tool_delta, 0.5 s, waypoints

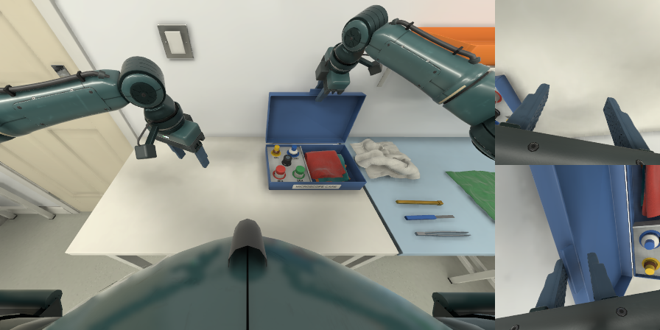R 235 249 539, -1 86 50, -1 50 -86, 27. L -147 318 312, 11 98 15, -90 3 44, 70. Base. Head 0 48. Camera 491, 0 74 67, 100 0 0

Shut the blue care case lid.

R500527477500500500494 L500500500 B500500500 E499500
